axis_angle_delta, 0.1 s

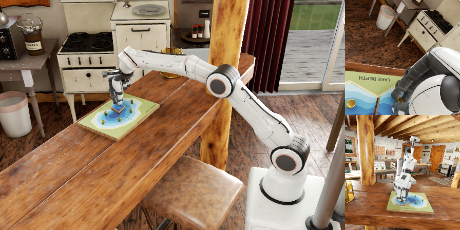R 832 -271 51, 1 5 -100, 67 -74 -3, 3, tips 21 53 177, 34 77 178, 9 78 178, -14 61 80, -31 59 73. Base. Camera 248 1023 895, 20 -81 -55, -97 -23 0

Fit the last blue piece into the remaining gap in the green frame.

position: 0.0 -0.1 -0.4; rotation: -0.98 -0.18 0.00 1.0; gripper: 0.0; thumb: 0.0 1.3 -0.4; index: -0.2 -0.7 -0.3; middle: 0.0 -0.5 -0.3; ring: 0.0 0.0 0.0; little: 0.1 0.0 0.0
base: 0.0 0.0 0.0
